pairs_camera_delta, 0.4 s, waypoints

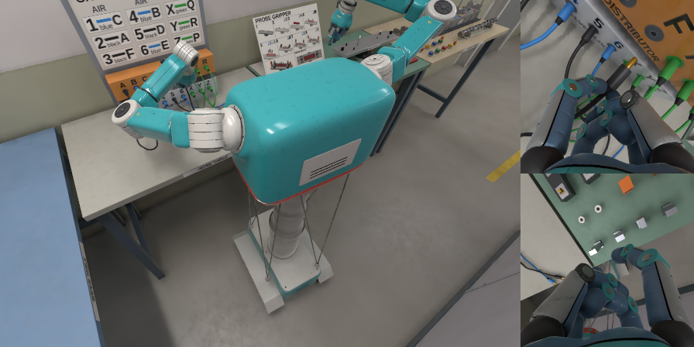R 309 -565 1071, -17 50 85, 71 65 -25, 0, tips 0 18 95, 15 0 123, 0 -16 67, -15 0 123. L -319 -374 1064, -30 16 94, -44 -90 1, 0, tips 0 -18 95, 10 0 122, 0 16 67, -7 0 122. Base. Camera 1597, 1 -62 -78

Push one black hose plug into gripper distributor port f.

R: position x=+0 y=+0 z=+0 thumb thumb_x=+0 thumb_y=+5 thumb_z=-11 index index_x=+0 index_y=+0 index_z=+0 middle middle_x=+0 middle_y=+0 middle_z=+9 ring ring_x=+0 ring_y=+0 ring_z=+0 | L: position x=-3 y=-2 z=+5 rotation rx=+0.0 ry=+0.0 rz=-0.1 thumb thumb_x=+0 thumb_y=-6 thumb_z=-11 index index_x=-14 index_y=+0 index_z=-8 middle middle_x=+0 middle_y=+0 middle_z=+9 ring ring_x=+12 ring_y=+0 ring_z=-7 | base forward=+0 left=+0 turn_left=+0.0
